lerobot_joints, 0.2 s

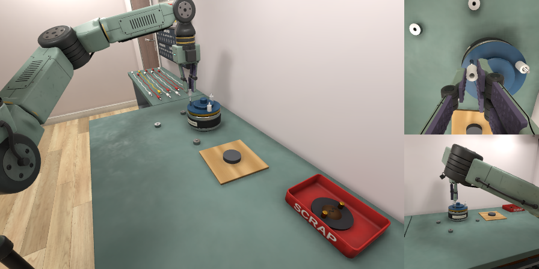R joints -51 113 83 78 69 101 -103, 781 87 160, 0 0 -100, 95 -30 0, 13. Torso joints 585. Base. Camera 319 -465 403, 58 61 -54, 71 -70 -4
{"j1.pos": -51.1, "j2.pos": 112.8, "j3.pos": 83.3, "j4.pos": 78.0, "j5.pos": 68.9, "j6.pos": 100.7, "j7.pos": -102.8, "grip.pos": 11, "t1.pos": 585.3, "forward.pos": 0.0, "left.pos": 0.0, "turn_left.pos": 0.0}

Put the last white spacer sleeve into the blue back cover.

{"j1.pos": -51.2, "j2.pos": 112.5, "j3.pos": 83.4, "j4.pos": 78.3, "j5.pos": 69.0, "j6.pos": 100.4, "j7.pos": -103.0, "grip.pos": 8, "t1.pos": 585.3, "forward.pos": 0.0, "left.pos": 0.0, "turn_left.pos": 0.0}
